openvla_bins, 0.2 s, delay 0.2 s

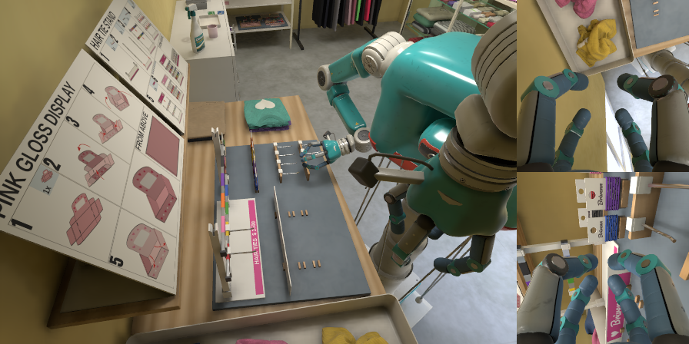R 164 -45 1051, -93 30 19, 31 95 1, 19, tips 0 -16 123, 16 0 123, 0 17 123, -17 0 123. L 188 83 341, 3 69 72, -57 -59 58, 42, tips 0 28 123, 28 0 123, 0 -28 123, -28 0 123. Base. Camera 861, -3 -69 -72

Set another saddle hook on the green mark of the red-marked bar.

144 110 156 129 131 126 39 128 128 128 128 128 128 128 128 128 128 128 128 128 128 128 128 128 128 85 128 128 128 128 128 128 128 128 128 128 128 128 128 128 128
